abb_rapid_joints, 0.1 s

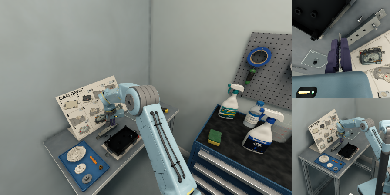R joints -2 48 16 75 -33 70 7, 668 120 106, 1 0 -100, 9 100 0, 5. Torso joints 523. Base. Camera 23 152 682, 79 -31 -53, -37 -93 0
MoveAbsJ [-2.3,47.7,16.2,74.7,-33.0,69.6,6.6], vmax, fine, tool0;
g_MoveTo 4.8;
Set_torso [522.7];
Set_base [0.0,0.0,0.0];

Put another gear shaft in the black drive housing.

MoveAbsJ [2.7,42.7,16.6,85.2,-31.0,63.2,6.1], vmax, fine, tool0;
g_MoveTo 0.0;
Set_base [-0.2,-0.1,0.0];
